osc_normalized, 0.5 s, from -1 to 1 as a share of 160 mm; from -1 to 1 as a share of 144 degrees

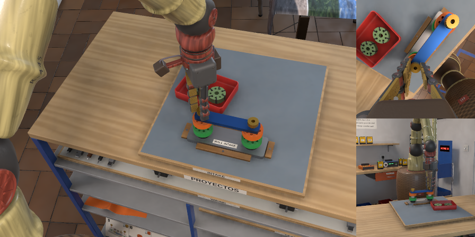R 561 -13 128, 0 0 -100, -71 -70 0, 23. Camera 9 -295 868, 53 34 -78, 43 -90 -9

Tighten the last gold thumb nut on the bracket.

[-0.001, 0.002, -0.001, 0.001, -0.001, -0.445, 0.75]
